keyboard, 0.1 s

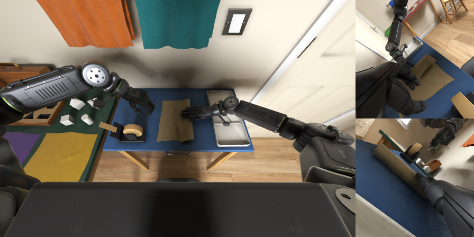R 94 561 333, -39 92 1, -92 -39 2, 25, tips 47 87 62, 22 121 81, 4 129 85, -14 122 81, -34 103 72. L -139 400 281, 0 100 0, -100 0 0, 30, tips 12 -18 105, 20 -61 105, 5 -61 105, -8 -33 55, -18 -33 50. Base. Head 0 58. Camera 1337, 0 85 53, 100 0 0

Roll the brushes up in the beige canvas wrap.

R> d1 x1
